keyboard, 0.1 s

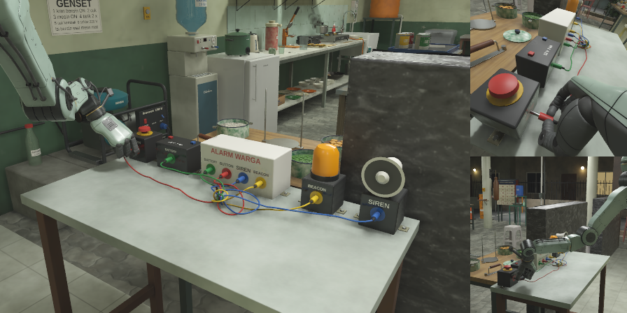R -371 488 1329, 6 92 39, 80 20 -57, 0, tips 24 42 128, 25 68 130, 8 54 75, -13 52 67. Base. Camera 524, 0 35 94, 100 0 0

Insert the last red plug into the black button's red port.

> thumb 0 3 -2 index 1 -3 -3
